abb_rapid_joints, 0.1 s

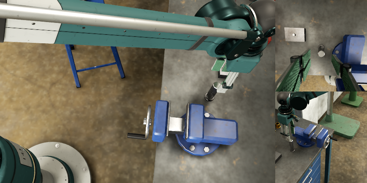R joints 21 31 119 0 90 23, 858 -317 175, -1 0 -100, -70 -72 0, 69. Torso joints 148. Camera 402 -444 957, 24 31 -92, 78 -62 -1
MoveAbsJ [21.0,31.4,118.8,0.0,90.4,23.3], vmax, fine, tool0;
g_MoveTo 68.8;
Set_torso [148.0];

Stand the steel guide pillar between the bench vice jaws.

MoveAbsJ [21.0,31.7,119.1,0.0,90.2,23.9], vmax, fine, tool0;
